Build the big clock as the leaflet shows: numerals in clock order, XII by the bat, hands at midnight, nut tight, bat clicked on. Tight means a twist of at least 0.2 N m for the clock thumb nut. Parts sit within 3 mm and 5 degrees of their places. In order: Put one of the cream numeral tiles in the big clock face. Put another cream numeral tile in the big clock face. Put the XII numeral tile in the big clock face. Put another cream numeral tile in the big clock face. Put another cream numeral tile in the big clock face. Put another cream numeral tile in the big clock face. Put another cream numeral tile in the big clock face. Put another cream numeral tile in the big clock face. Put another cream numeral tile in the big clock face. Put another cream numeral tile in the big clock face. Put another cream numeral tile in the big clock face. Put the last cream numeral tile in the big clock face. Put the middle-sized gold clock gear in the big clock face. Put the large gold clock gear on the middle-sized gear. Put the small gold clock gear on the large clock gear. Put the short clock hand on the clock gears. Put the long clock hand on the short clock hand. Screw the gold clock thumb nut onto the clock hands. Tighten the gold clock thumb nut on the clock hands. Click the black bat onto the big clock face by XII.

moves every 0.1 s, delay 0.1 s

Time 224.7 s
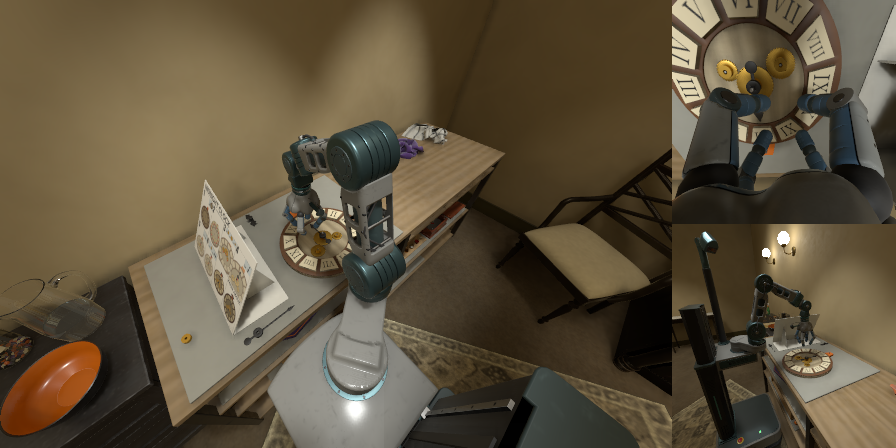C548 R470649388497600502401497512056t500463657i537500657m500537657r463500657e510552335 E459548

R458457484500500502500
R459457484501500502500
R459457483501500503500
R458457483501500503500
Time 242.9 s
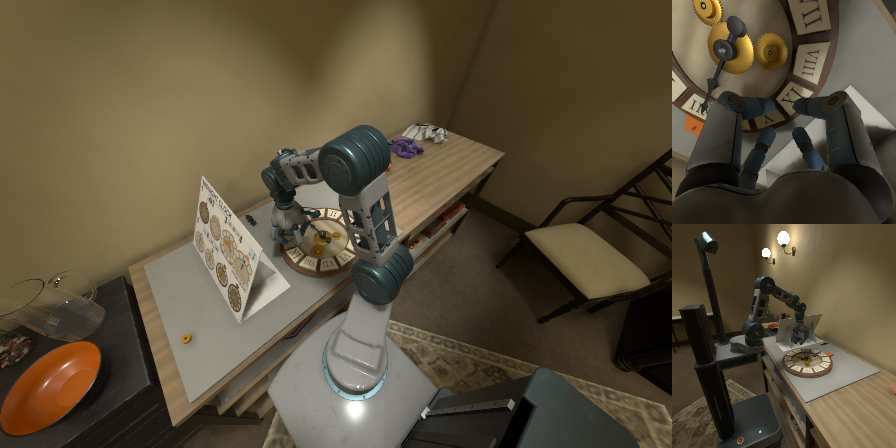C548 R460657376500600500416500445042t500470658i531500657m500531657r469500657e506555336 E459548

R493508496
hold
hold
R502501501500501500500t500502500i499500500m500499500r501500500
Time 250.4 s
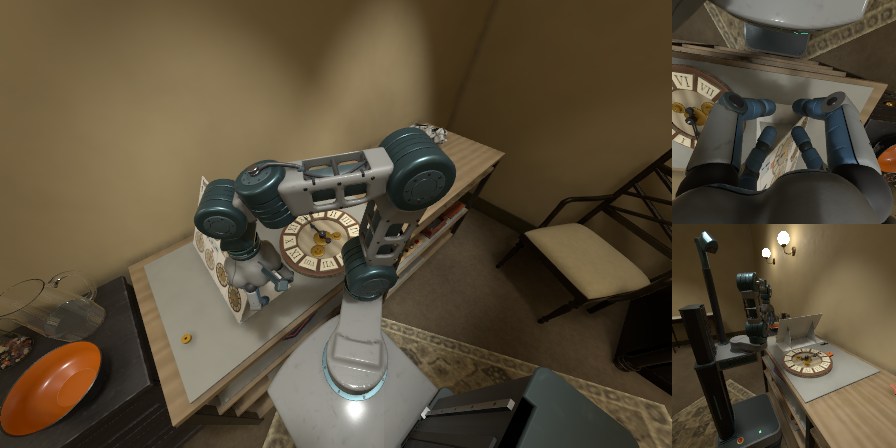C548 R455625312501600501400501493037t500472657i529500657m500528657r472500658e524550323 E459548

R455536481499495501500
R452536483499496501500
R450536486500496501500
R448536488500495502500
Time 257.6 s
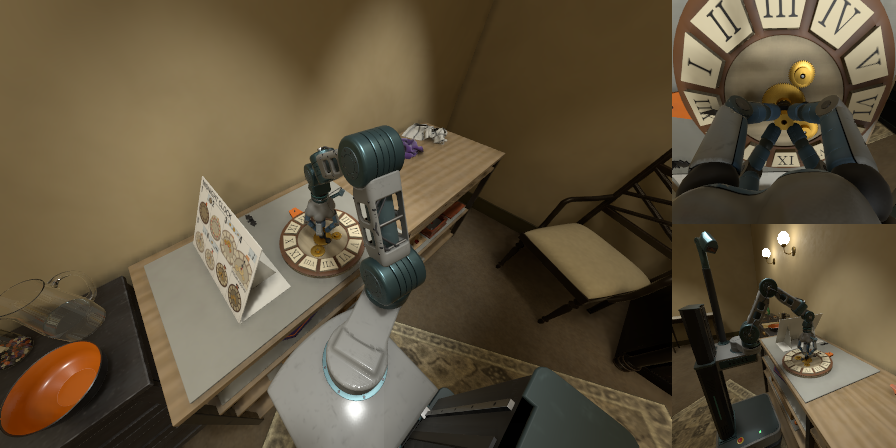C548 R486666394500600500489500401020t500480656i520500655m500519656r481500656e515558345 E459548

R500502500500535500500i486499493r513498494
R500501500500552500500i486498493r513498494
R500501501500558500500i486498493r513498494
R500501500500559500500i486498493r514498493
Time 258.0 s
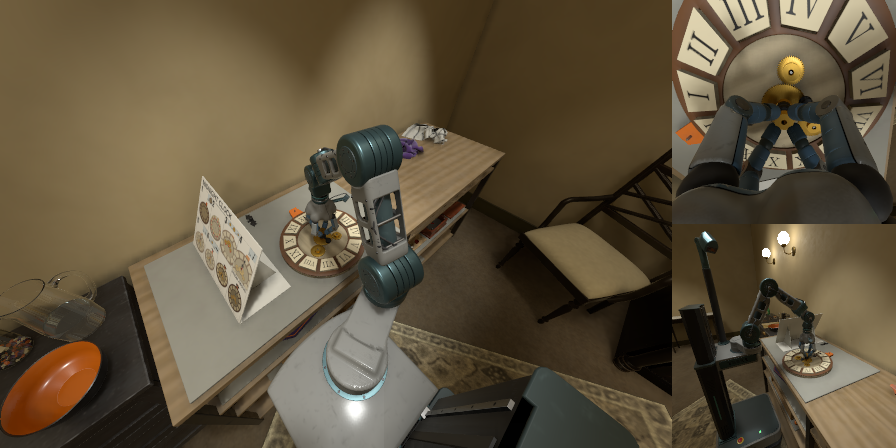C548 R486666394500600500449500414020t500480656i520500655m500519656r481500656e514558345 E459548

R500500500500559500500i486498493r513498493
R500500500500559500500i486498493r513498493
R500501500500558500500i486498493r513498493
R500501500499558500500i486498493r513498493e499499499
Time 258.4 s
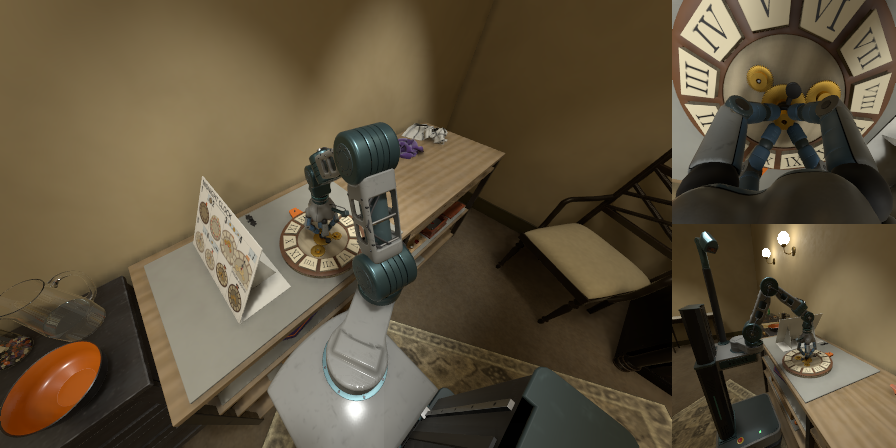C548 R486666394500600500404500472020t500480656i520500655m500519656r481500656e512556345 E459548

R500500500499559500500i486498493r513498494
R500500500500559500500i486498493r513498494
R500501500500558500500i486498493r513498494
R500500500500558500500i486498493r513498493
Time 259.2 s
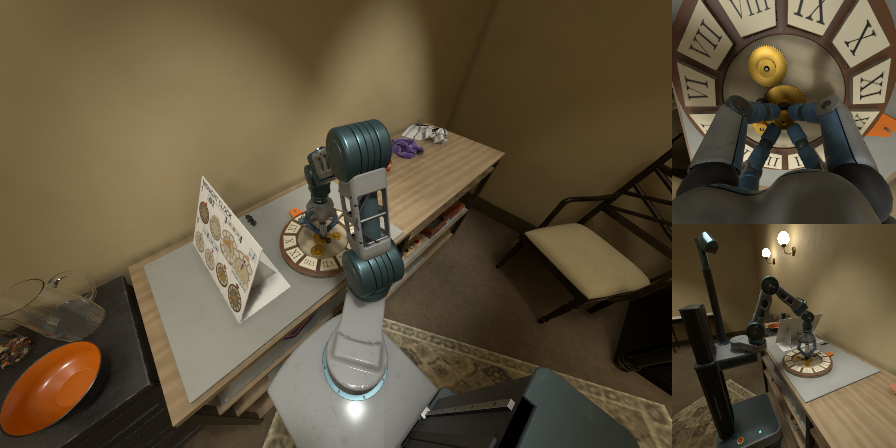C548 R486666394501600500494500600020t500480656i520500655m500519656r481500656e509555345 E459548

R499500500500559500500i486498493r513498494
R499500501500559500500i486498493r513498494
R499500501500558500500i486498494r513498494
R499500501500558500500i487498493r514498493
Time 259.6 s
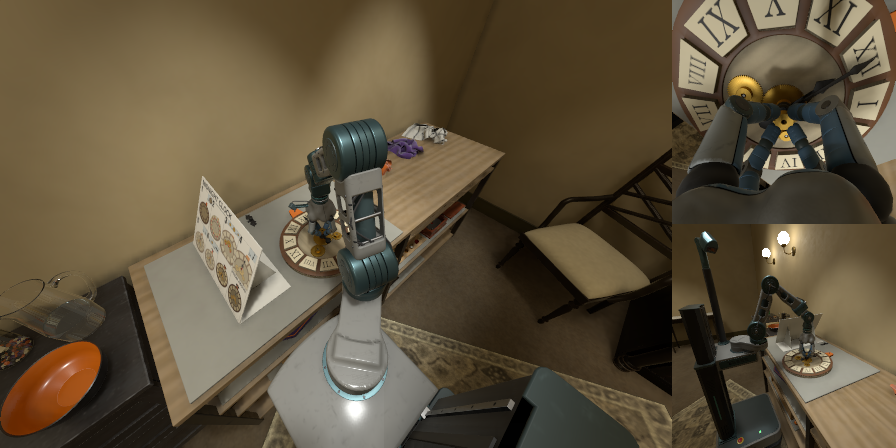C548 R486667394500600500571500570020t500480656i520500655m500519656r480500656e507554345 E459548

R500500501500559500500i487498493r514498493
R500500501501559500500i487498493r514498493
R499500501501559500500i487498493r514498493e497498495
R499500501500558500500i487498493r514498493
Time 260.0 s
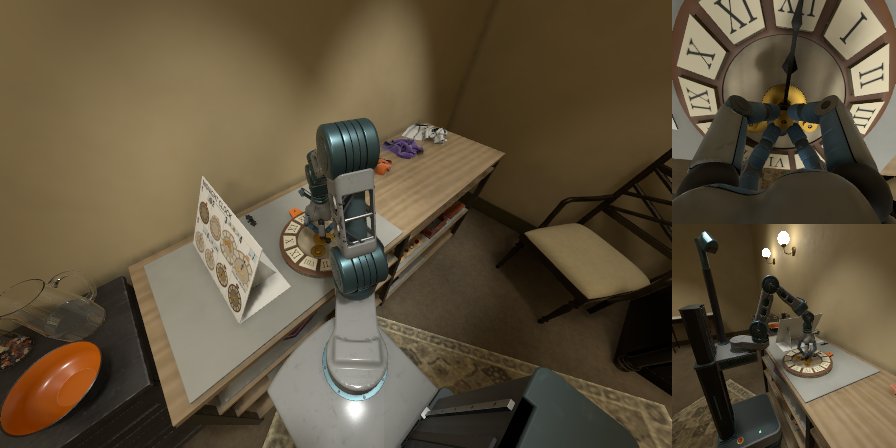C548 R486667394500600500600500493020t500480656i520500656m500519656r480500656e503554344 E459548

R500500501500558501500i487498494r514498494
R500500501500552500500i487498494r514498494
R500500501501539500500i487498494r514498494
R500501501500524500500t500504499i493499497m500492497r507499497
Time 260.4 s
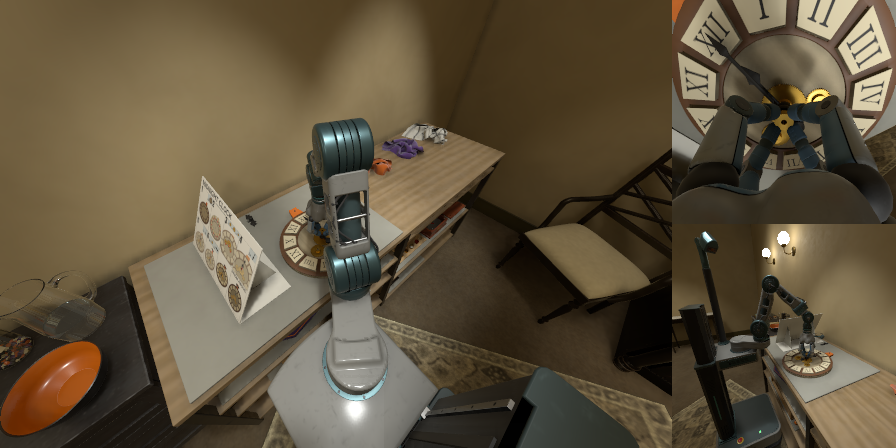C548 R486667394500600500564500423020t500480656i520500656m500519656r481500656e501554344 E459548

R500501501500511500500t500500499i500500499m500499500r500500499
Rt500498500i502500500m500502500r498500500
Rt500498500r498500500
Rm500501499
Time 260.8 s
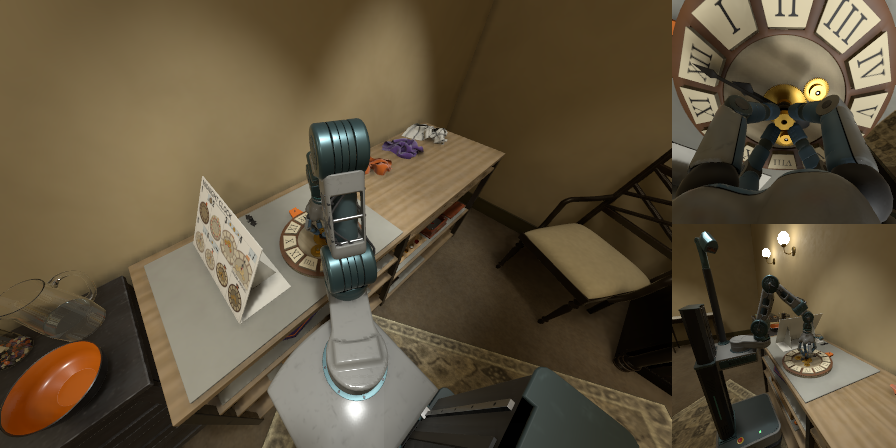C548 R486667394500600500545500411023t500479656i521500656m500521657r479500657e500553343 E459548

hold
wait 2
R499501500500476500500
R499501500500452500500
R500501500500440500500
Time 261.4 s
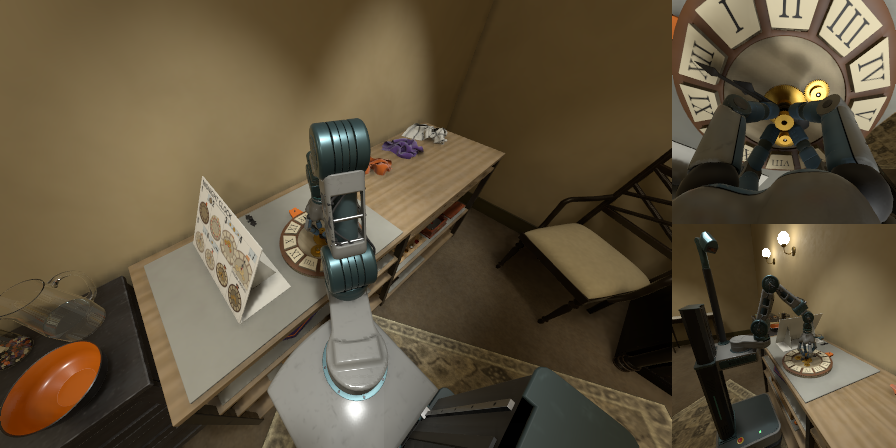C548 R486666394500600500556500417026t500478656i522500656m500523656r478500657e500554344 E459548

R501501500500440500500
R500501500501440500500e512500499
R500501500501440500500
R501501500500440500500
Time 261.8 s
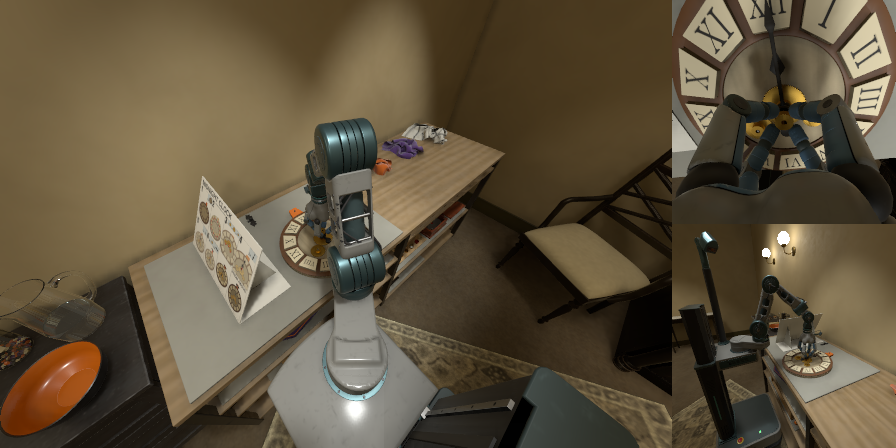C548 R486667394500600500599500488026t500478656i522500656m500523656r478500657e504554344 E459548

R500502500500440500500r500500499
R500502500500440500500
R500501500500440500500
R500501500500440500500
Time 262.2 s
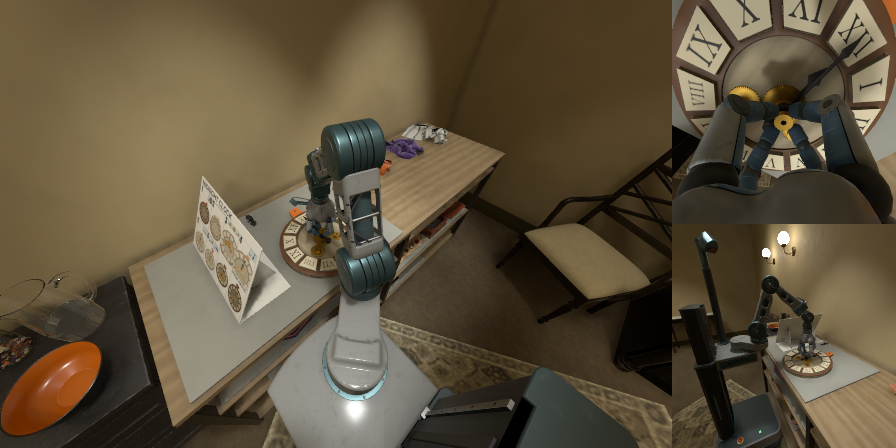C548 R486667394500600500573500568026t500478656i522500656m500523656r477500656e506554345 E459548

R500501500500439500500
R500501500500439500500
R500501500500440500500
R500501500500440500500e509503499
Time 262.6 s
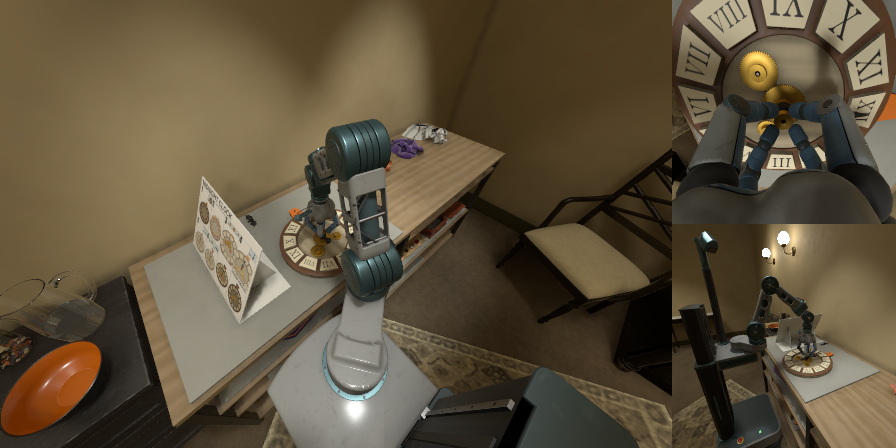C548 R486667394500600500494500600026t500478656i522500656m500523656r477500656e509555345 E459548

R500501500500440499500
R500501500500440500500
R499501500500440500500
R500501500500440500500
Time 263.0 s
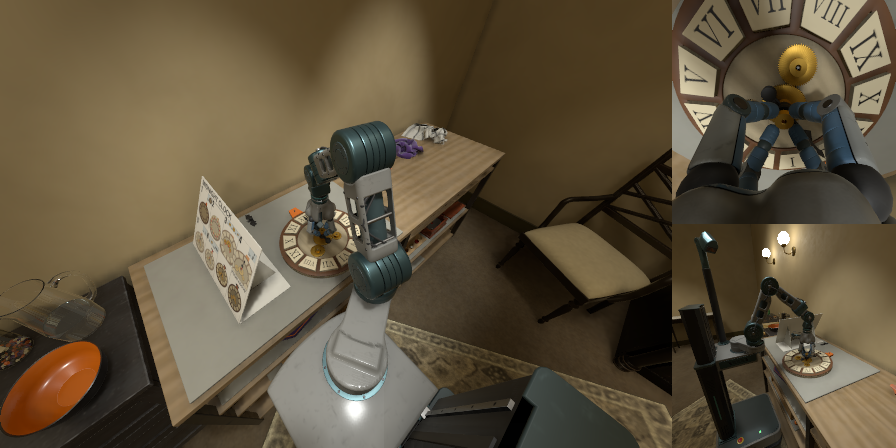C548 R486666394500600500427500568026t500478656i522500656m500523656r477500656e511556345 E459548

R501501500500440500500
R500502500500440500500
R499502500501440500500
R500501500501440500500
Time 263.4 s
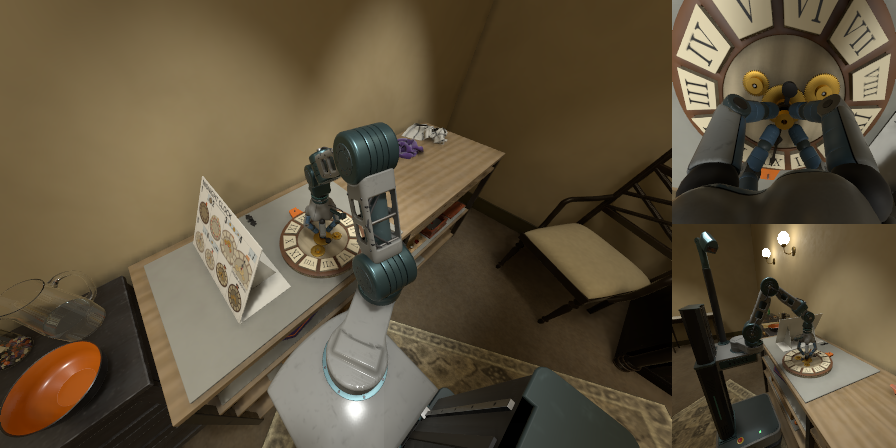C548 R486667394500600500403500477026t500477656i522500656m500523656r477500656e512557345 E459548

R500500500500440500500
R500501500500440500500
R500501500500440500500
R500501500501440500500
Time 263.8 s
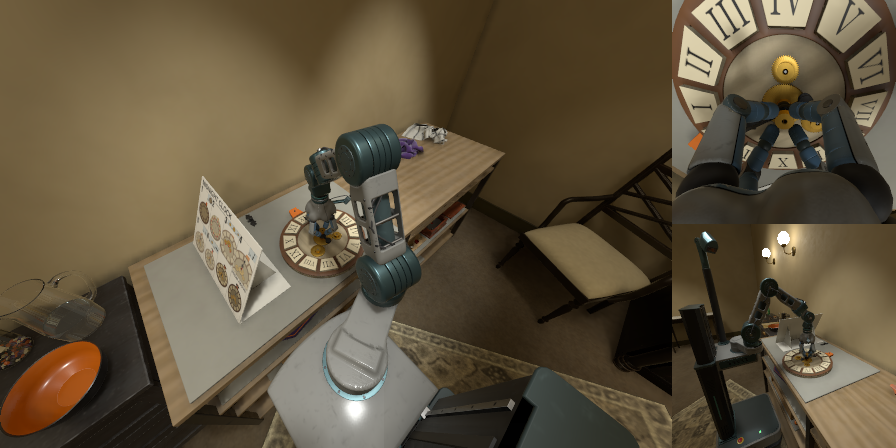C548 R486666394500600500455500411026t500477656i522500656m500523656r477500656e514558345 E459548

R500501500501444500500t500502501i498500501m500498501r502500501
R500501500500464500500
R500501500500486500500t500502501i498500501m500498501r502500501
Rt500504501i502500501m500501501r503500501
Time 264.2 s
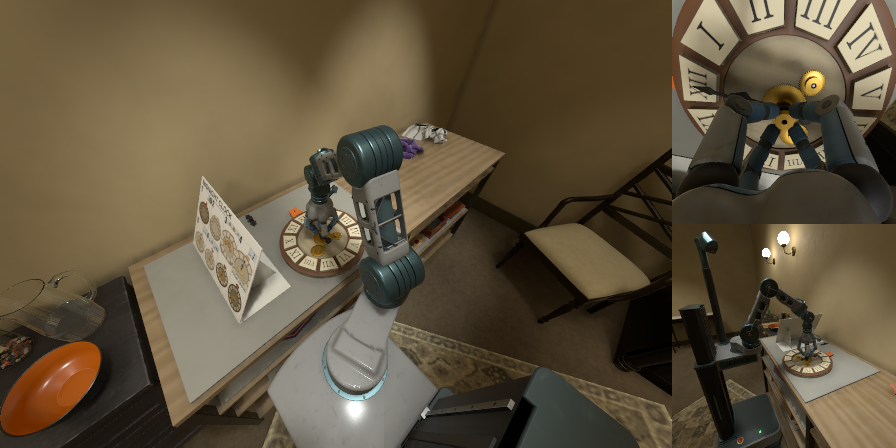C548 R486666394500600500526500403024t500479657i522500657m500522657r479500657e514558345 E459548

R500502500500500500500t500504500m500501500r504500500
R500502500t500502499i496500498m500495498r503500499
Rt500505496i488500495m500487494r509500495
Rt500509494i482500492m500481491r516500491
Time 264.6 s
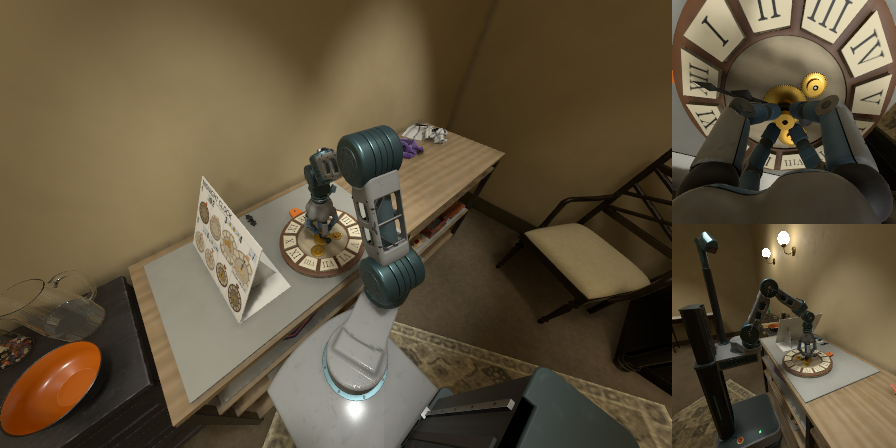C548 R486666394500600500529500404023t500481658i523500658m500522658r480500658e514558345 E459548

R500501500500504500500t500507496i488500495m500486494r511500494e504500497
R500501500500523500500m500487494e504500497
R500500500500544500500
R500501500500555500500t500507497i488500495r512500494
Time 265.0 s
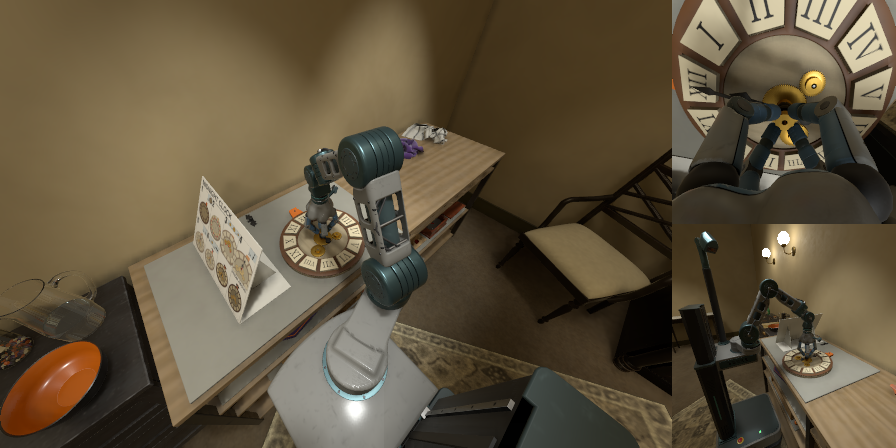C548 R486667394500600500523500403021t500481656i520500657m500520657r481500657e515559345 E459548

R500501500500557500500t500508496i486500494m500485493r514500493
R500500500500558500500t500510495i484500492m500483491r515500492
R500500500500558500500m500482491r516500491
R499500500500557500500i484500492
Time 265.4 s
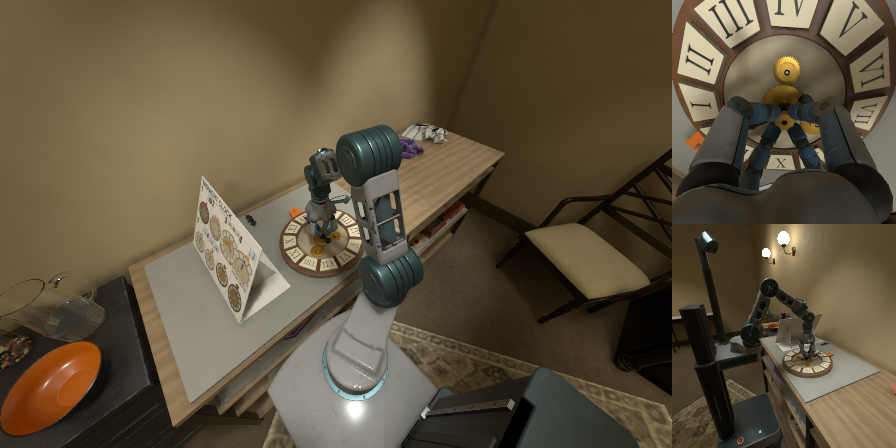C548 R486667394500600500439500421020t500481656i520500657m500520657r481500657e514558345 E459548

R499500500500557500500
R499500500500557500500
R499500500500557500500
R499500500500557500500e500498498
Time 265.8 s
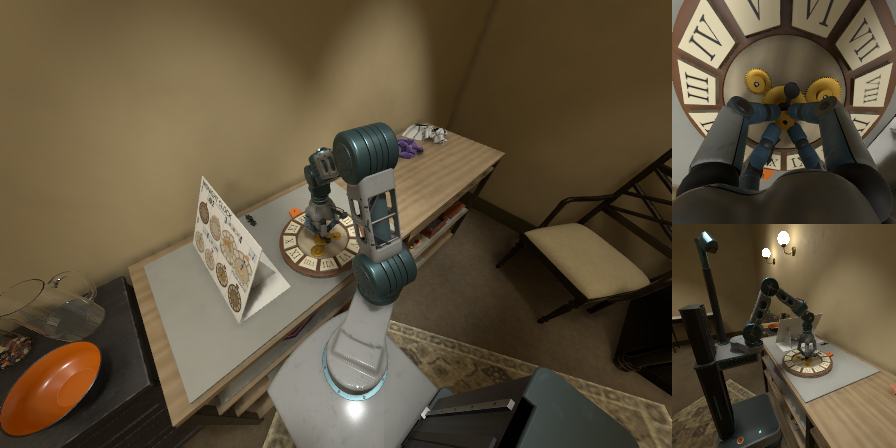C548 R486667394500600500400500491020t500481656i520500657m500520657r481500656e512557345 E459548

R499500500500558500500
R499500500500558500500
R499500500500557500500
R499500501500557500500
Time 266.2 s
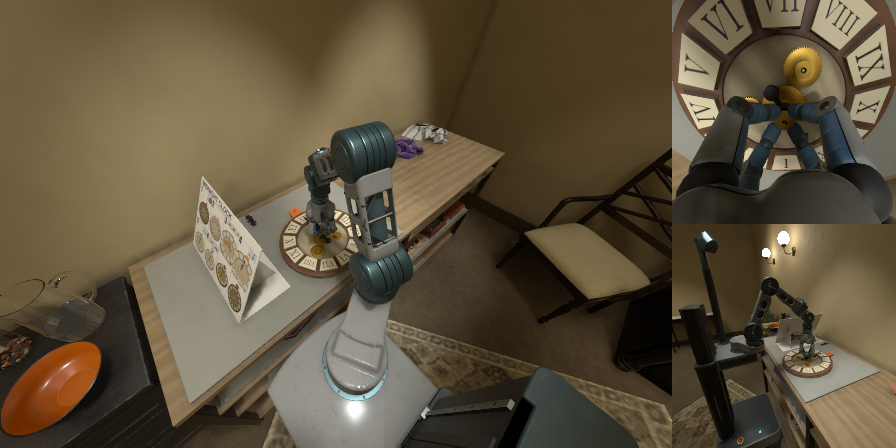C548 R486667394500600500426500568020t500481656i520500657m500520657r481500656e511556345 E459548

R499500501500557500500
R499500501500558500500
R499500501501558500500
R499500501501557500500
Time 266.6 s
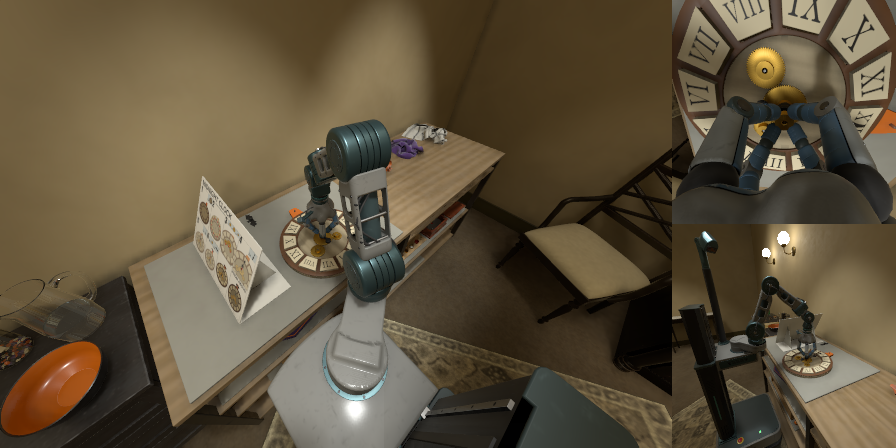C548 R486667394500600499500501600020t500481656i520500657m500520657r481500656e509555345 E459548

R499500501500557500500m499483491e499498496
R499500501500557500500t500510496m499483491
R500500501500557500500m499482491
R500500501500558500500m498483491
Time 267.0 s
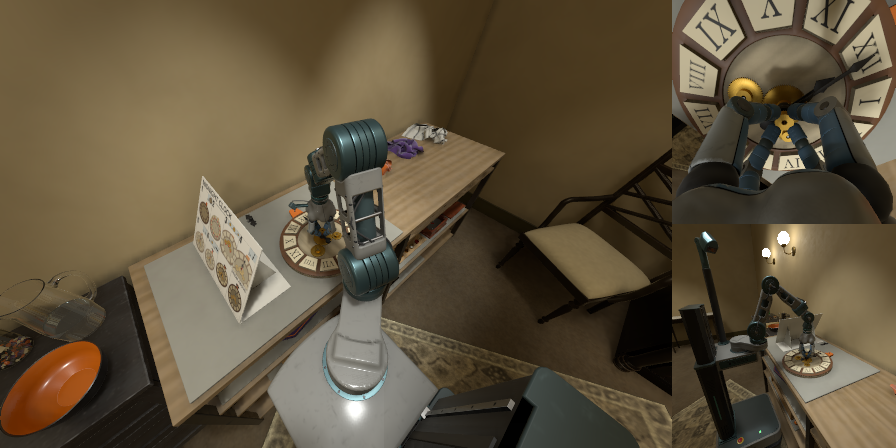C548 R486667394500600499574500568020t500481656i520500657m500520657r481500656e507555345 E459548

R500500501501558500500m498482491
R500500501501557500500m498482491
R500500501500557500500m498482491
R500500501500557500500m498482491
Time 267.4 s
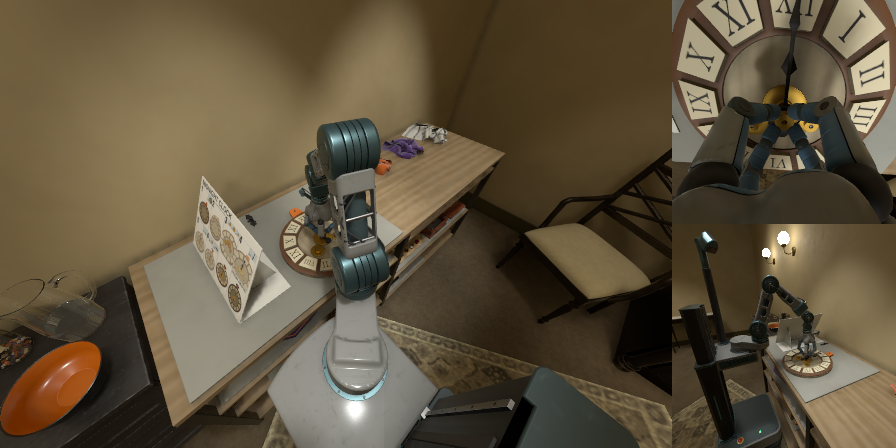C548 R486667394500600500600500491020t500481657i520500657m500520657r481500656e504554344 E459548

R500500501500556500500m498482491e496498495
R500500500500545500500m498482491
R500500500500531500500t500507496i488500494m498486493r513500494
R500500500500516500500t500502499i496500498m499495498r504500498
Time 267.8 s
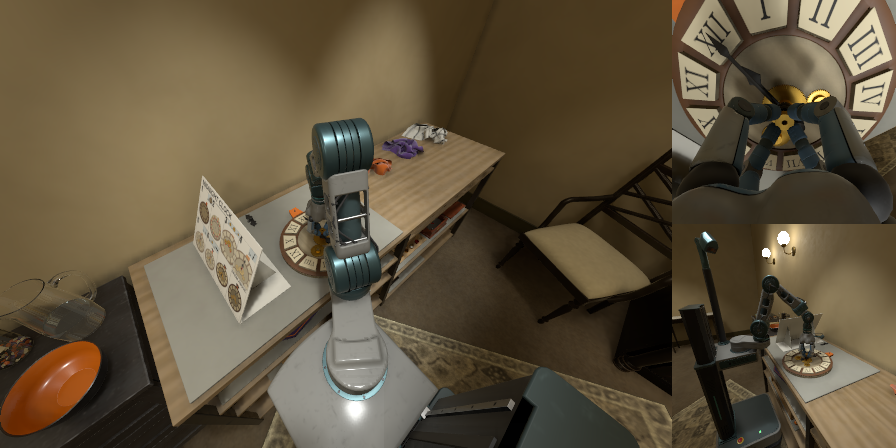C548 R486667394500600500566500425020t500481657i520500657m500520657r481500656e501554344 E459548

R500501500500506500500t500499500i501500500m500501500r499500500
Rt500497500i503500500m500503500r497500500
Rt500496500i504500500m500504500r496500500
hold
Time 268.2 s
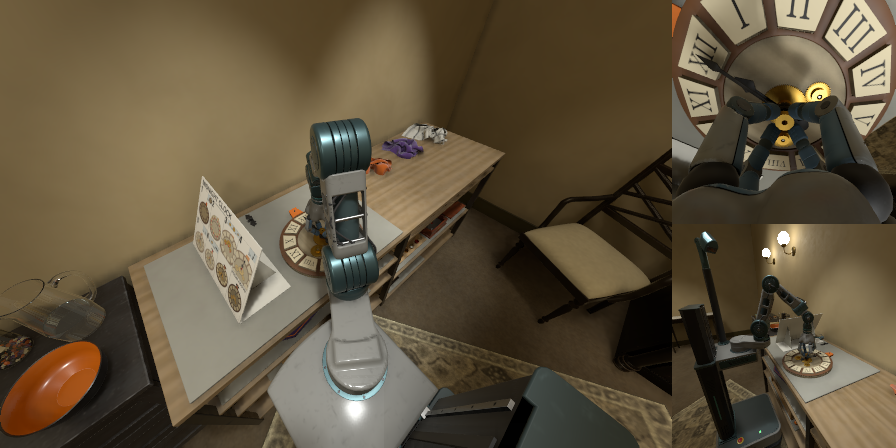C548 R486667394500600500554500416024t500479657i522500657m500522657r479500657e500554344 E459548

hold
Rt500498500
R500501500500487500500i501500500m500501500r499500500
R500501500500464500500r498500500
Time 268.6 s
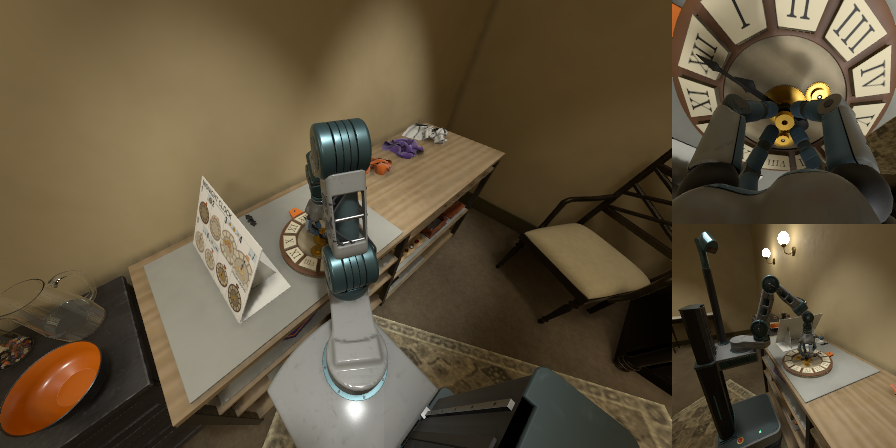C548 R486667394500600500555500417031t500476657i525500657m500525657r476500657e500554344 E459548

R500501500500447500500t500499500
R500501500500442500500t500499501r499500501
R500501500500441500500
R500501500500441500500e512500499
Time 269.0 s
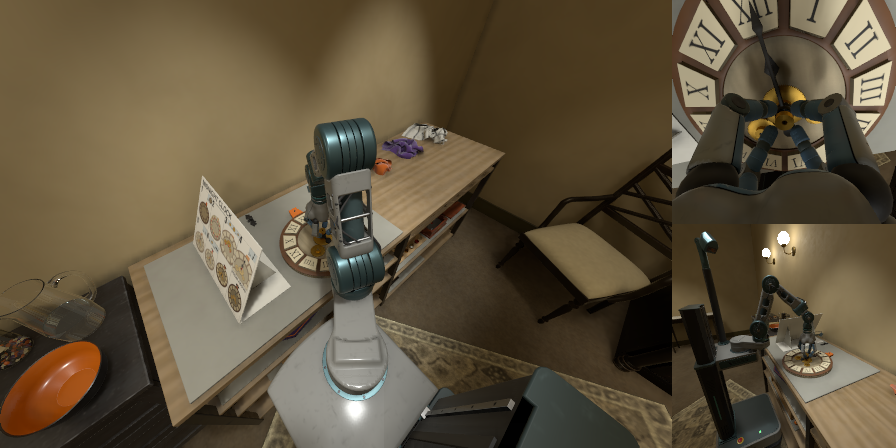C548 R486667394500600500597500476033t500474657i525500657m500526657r474500657e503554344 E459548

R500501500500441500500
R501501500500441500500
R500501500500441500500
R500501500500441500500
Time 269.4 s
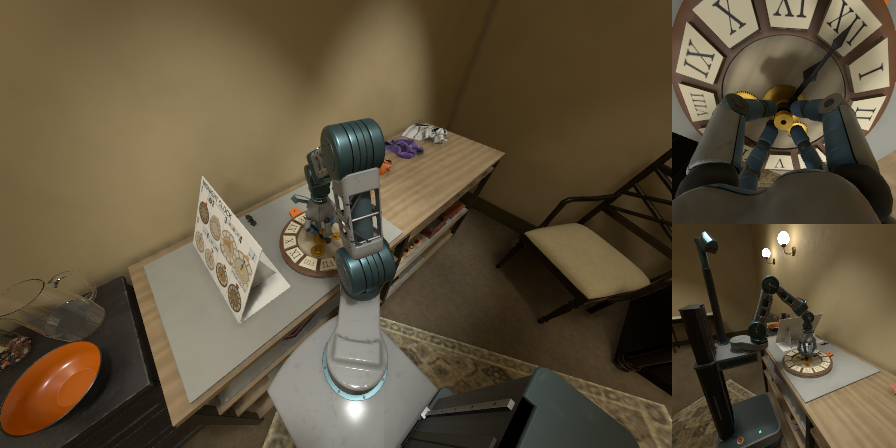C548 R486667394500600500582500557033t500474658i525500657m500526657r474500658e506554345 E459548

R500502500500441500500
R500502500500441500500
R500501500500441500500
R500501500500441500500
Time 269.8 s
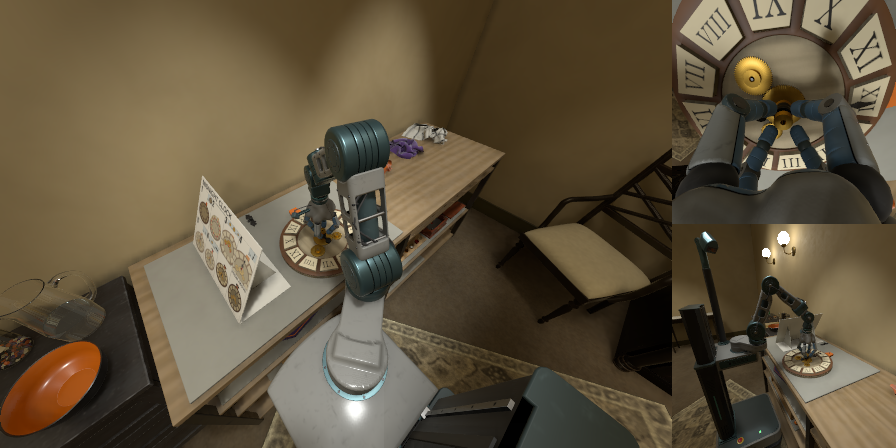C548 R486667394500600500510500599033t500474658i525500657m500526657r474500658e508555345 E459548

R500501500500441500500
R500501500500441500500
R500501500500441500500
R500501500500441500500
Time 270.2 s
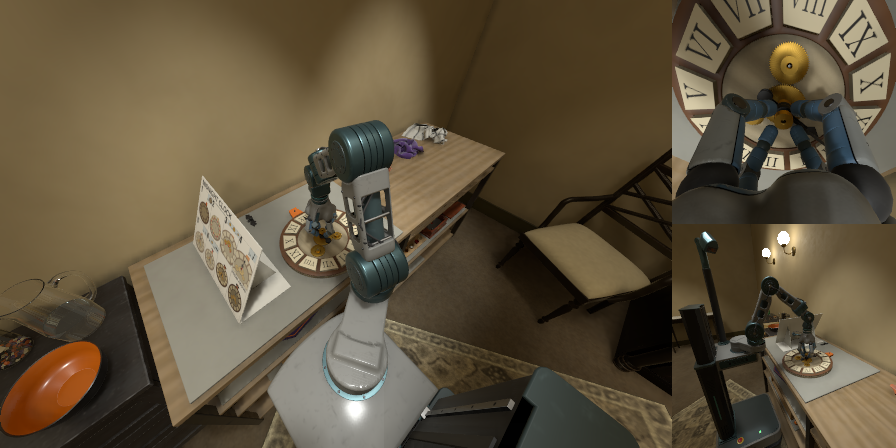C548 R486667394500600500432500573033t500474658i525500657m500526657r474500658e510556345 E459548

R500501500500440500500e508502499
R500501500500440500500
R500501500500441500500
R499501500500441500500
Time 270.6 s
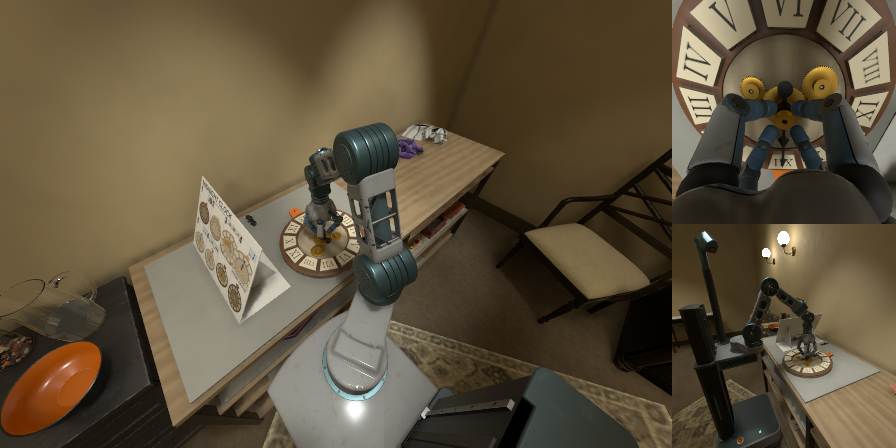C548 R486667394500600500400500495033t500474658i525500657m500526657r474500658e512557346 E459548

R500501500500441500500
R500501500501441500500
R500502500501441500500
R500501499500441500500
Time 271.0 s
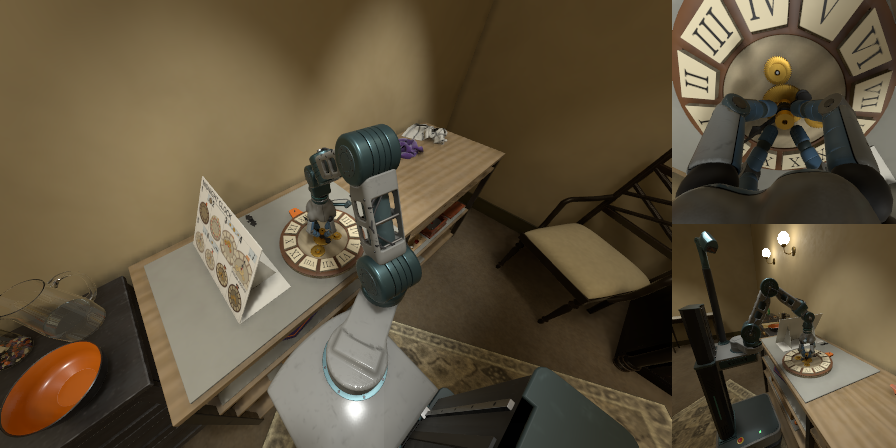C548 R486667394500600500430500429033t500474658i525500657m500526657r474500658e513558345 E459548

R501501500500441500500
R500501500501441500500
R499501500501454500500t500506500i496500500m500495500r506500500
R500501500500476500500
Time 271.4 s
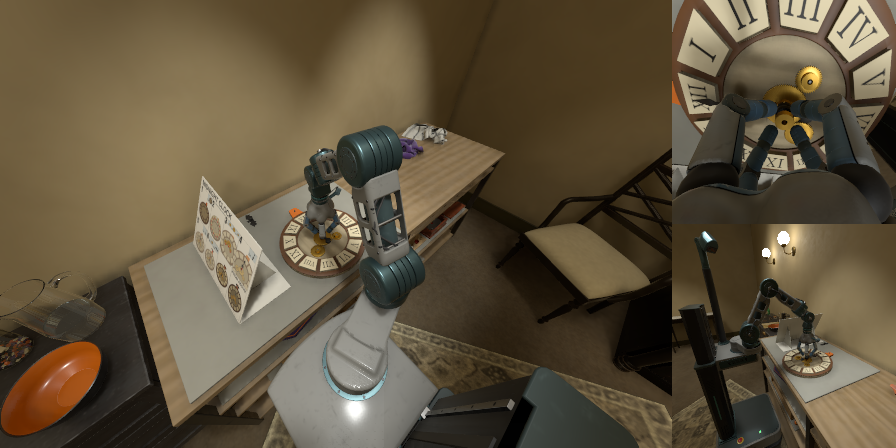C548 R486667394500600500517500401033t500474658i525500657m500526657r474500658e514558345 E459548

Rt500506500i496500500m500495500r506500500
Rt500505500i496500500m500495500r506500500
Rt500501499i495500500m500500499r501500499
Rt500504498i496500498m500495498r506500497
Rt500509495i489500494m500488494r513500493
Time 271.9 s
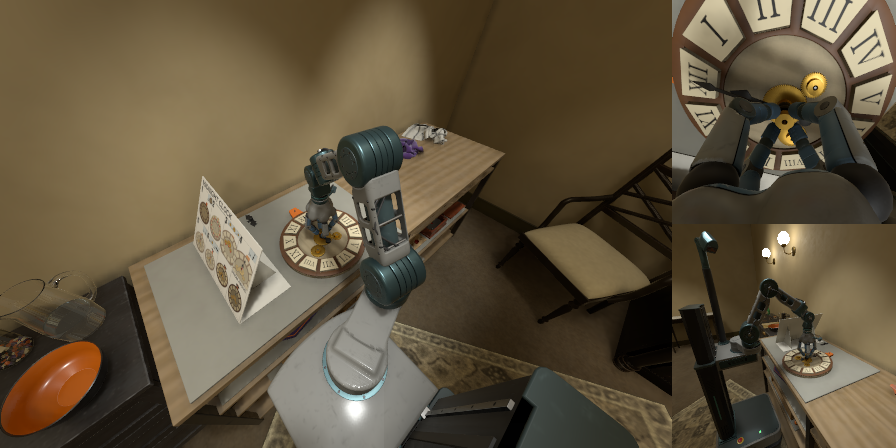C548 R486667394500600500529500404024t500480658i521500658m500522658r479500658e514558345 E459548

Ri488500494m500486494r515500493
R500501500500513500500t500509496e504501497
R500501500500535500500m500487494
R500501500500551500500i488500494m500486493
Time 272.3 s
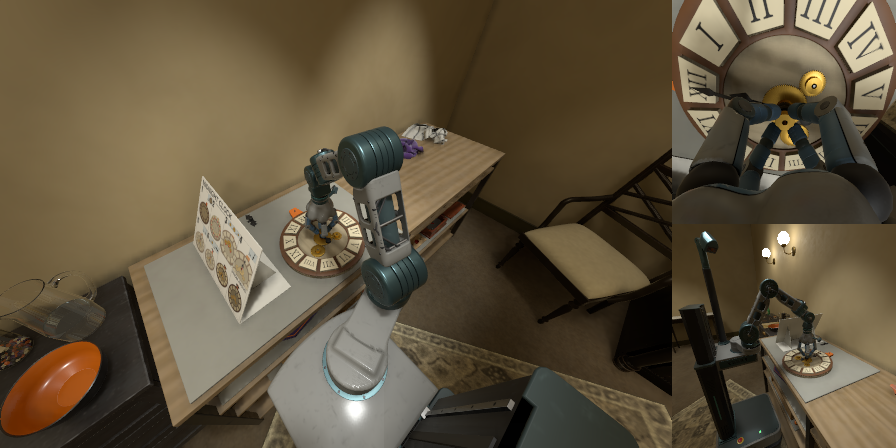C548 R486667394500600500516500401021t500481657i520500657m500521657r481500657e515559345 E459548

R500501500500556500500t500510495i486500493m500484492r516500492
R500501499500557500500t500511494i484500491m500483491r517500491
R500501499500558500500t500512494i483500491m500482491r518500491
R499500500500558500500
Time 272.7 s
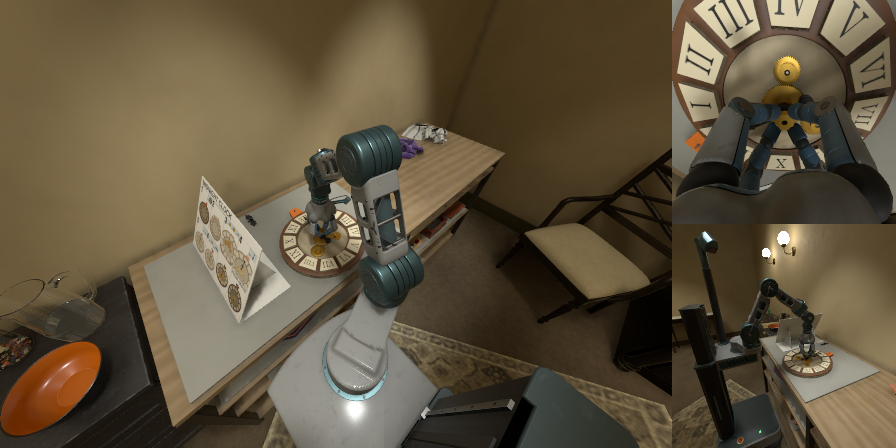C548 R486667394500600500439500420020t500481657i520500657m500520657r481500657e514558345 E459548

R499500500500557500500
R499500500499557500500
R499500500499557500500
R499500500500557500500
